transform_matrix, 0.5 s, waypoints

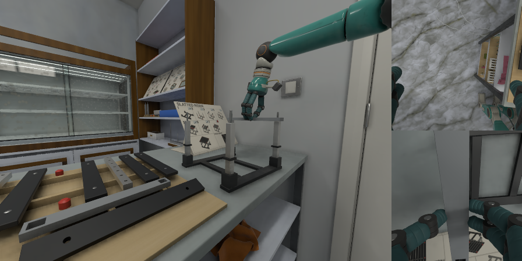R 394 -621 186, 19 1 -98, 19 98 5, 23, tips 0 -20 145, 12 20 146, -12 20 147. L 510 464 354, 26 0 -97, -1 -100 0, 126, tips 0 75 145, 12 -74 147, -12 -74 147. Base. Head -46 6. Camera 169 -66 185, 69 -71 -10, -72 -70 0
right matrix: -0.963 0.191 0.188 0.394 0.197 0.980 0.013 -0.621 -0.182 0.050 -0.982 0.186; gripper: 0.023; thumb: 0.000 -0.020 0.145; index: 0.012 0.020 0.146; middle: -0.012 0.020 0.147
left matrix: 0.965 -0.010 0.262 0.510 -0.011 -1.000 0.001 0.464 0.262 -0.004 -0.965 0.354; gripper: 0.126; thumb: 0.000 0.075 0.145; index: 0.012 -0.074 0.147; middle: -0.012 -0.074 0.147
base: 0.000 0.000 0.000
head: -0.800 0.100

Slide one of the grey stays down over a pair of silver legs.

right matrix: -0.962 0.190 0.194 0.394 0.195 0.981 0.007 -0.621 -0.189 0.045 -0.981 0.187; gripper: 0.008; thumb: 0.000 -0.006 0.139; index: 0.012 0.010 0.143; middle: -0.012 0.009 0.143
left matrix: 0.965 -0.010 0.262 0.510 -0.011 -1.000 0.001 0.464 0.262 -0.003 -0.965 0.355
head: -0.800 0.102
